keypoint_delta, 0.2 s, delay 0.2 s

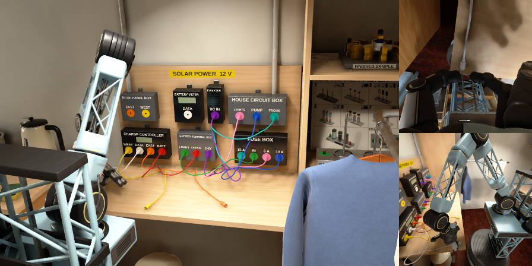R -483 778 1468, 5 95 -32, 100 -7 -5, 18, tips 0 -22 158, 30 122 159, 0 20 160, -30 125 157. Base. Camera 836, -2 35 94, 100 5 0

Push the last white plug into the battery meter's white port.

R499504496506500499497501499t500500500i500503497m500500500r500500500 B500500500
